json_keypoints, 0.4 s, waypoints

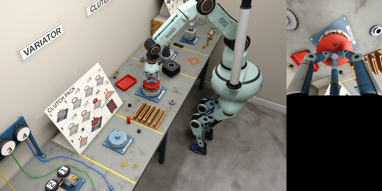R 367 377 99, 1 -2 -100, -50 87 -2, 13, tips 0 -14 146, 13 9 146, -10 7 146. Base. Camera -121 1419 1111, 33 -63 -71, -88 -47 0
{"arm": {"points": [366.5, 379.2, 218.7, 375.6, 362.5, 99.1, 359.3, 390.8, 98.4], "thumb": [0.0, -14.3, 145.6], "index": [13.3, 9.2, 146.0], "middle": [-10.3, 7.4, 145.9]}, "base": [0.0, 0.0, 0.000]}

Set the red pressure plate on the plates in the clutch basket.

{"arm": {"points": [366.5, 379.2, 195.6, 376.8, 360.5, 76.1, 358.2, 392.8, 75.3], "thumb": [0.0, 10.3, 129.9], "index": [-16.6, -9.5, 122.1], "middle": [18.6, -7.1, 122.9]}, "base": [0.0, 0.1, 0.000]}
